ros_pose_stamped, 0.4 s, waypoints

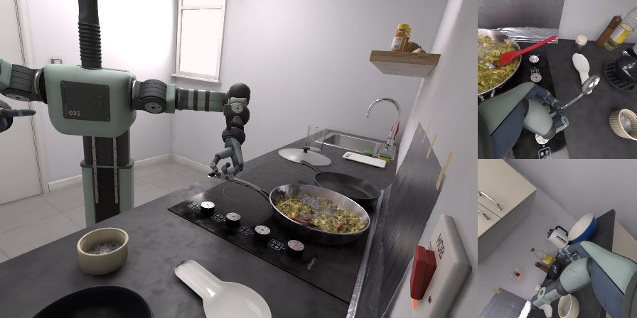R 504 -24 246, 43 89 17, 90 -40 -19, 81, tips 13 -10 103, 18 89 104, 3 90 105, -11 90 102. L 494 402 135, 37 -74 -56, -55 -66 52, 0, tips 15 -32 90, 16 -42 91, 6 -38 53, -9 -36 47. Camera 1086 305 387, -92 24 -32, 21 97 12
right_pose: {position: {x: 0.5039, y: -0.0244, z: 0.2459}, orientation: {x: -0.575, y: -0.289, z: -0.606, w: 0.467}}
right_gripper: {position: 0.0806}
right_thumb: {thumb_x: 0.0125, thumb_y: -0.0103, thumb_z: 0.1033}
right_index: {index_x: 0.0178, index_y: 0.0890, index_z: 0.1043}
right_middle: {middle_x: 0.0033, middle_y: 0.0896, middle_z: 0.1053}
right_ring: {ring_x: -0.0106, ring_y: 0.0899, ring_z: 0.1022}
left_pose: {position: {x: 0.4944, y: 0.4019, z: 0.1351}, orientation: {x: 0.861, y: -0.193, z: 0.296, w: 0.366}}
left_gripper: {position: 0.0000}
left_thumb: {thumb_x: 0.0152, thumb_y: -0.0321, thumb_z: 0.0902}
left_index: {index_x: 0.0161, index_y: -0.0420, index_z: 0.0913}
left_middle: {middle_x: 0.0057, middle_y: -0.0380, middle_z: 0.0527}
left_ring: {ring_x: -0.0087, ring_y: -0.0360, ring_z: 0.0468}

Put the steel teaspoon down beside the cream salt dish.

right_pose: {position: {x: 0.5037, y: -0.0242, z: 0.2460}, orientation: {x: -0.574, y: -0.289, z: -0.607, w: 0.467}}
left_pose: {position: {x: 0.5219, y: 0.3751, z: 0.0880}, orientation: {x: 0.840, y: -0.393, z: 0.218, w: 0.304}}
left_thumb: {thumb_x: 0.0166, thumb_y: -0.0412, thumb_z: 0.0853}
left_index: {index_x: 0.0181, index_y: -0.0338, index_z: 0.0855}
left_middle: {middle_x: 0.0057, middle_y: -0.0380, middle_z: 0.0528}
left_ring: {ring_x: -0.0087, ring_y: -0.0359, ring_z: 0.0468}
